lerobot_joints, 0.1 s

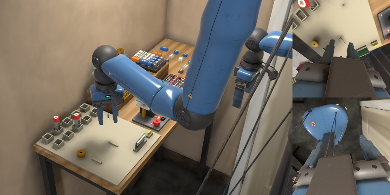R joints 1 -47 129 0 -82 -1, 151 -216 98, 0 0 -100, 0 -100 0, 94. L joints -9 2 95 0 -97 -32, 449 160 97, 1 -1 -100, -65 -76 0, 35. Torso joints 833. Base. Camera -169 864 876, 45 -67 -60, -82 -58 3
{"right_j1.pos": 0.6, "right_j2.pos": -46.8, "right_j3.pos": 129.0, "right_j4.pos": 0.0, "right_j5.pos": -82.1, "right_j6.pos": -0.5, "right_grip.pos": 100, "left_j1.pos": -8.5, "left_j2.pos": 2.4, "left_j3.pos": 95.1, "left_j4.pos": 0.2, "left_j5.pos": -97.0, "left_j6.pos": -31.8, "left_grip.pos": 38, "t1.pos": 832.8, "forward.pos": 0.0, "left.pos": 0.0, "turn_left.pos": 0.0}

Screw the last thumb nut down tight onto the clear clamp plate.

{"right_j1.pos": 0.6, "right_j2.pos": -46.8, "right_j3.pos": 129.0, "right_j4.pos": 0.0, "right_j5.pos": -82.1, "right_j6.pos": -0.5, "right_grip.pos": 100, "left_j1.pos": -5.6, "left_j2.pos": 2.6, "left_j3.pos": 94.1, "left_j4.pos": 0.1, "left_j5.pos": -96.2, "left_j6.pos": -12.8, "left_grip.pos": 38, "t1.pos": 832.8, "forward.pos": 0.0, "left.pos": 0.0, "turn_left.pos": 0.0}
